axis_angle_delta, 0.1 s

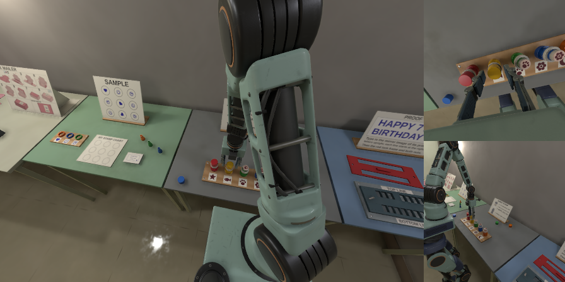R 347 126 100, 0 0 -100, 0 -100 0, 52. Base. Camera -9 149 772, 57 11 -81, 19 -98 0

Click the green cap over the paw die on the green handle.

position: 0.1 -0.1 1.3
base: 0.0 0.0 0.0
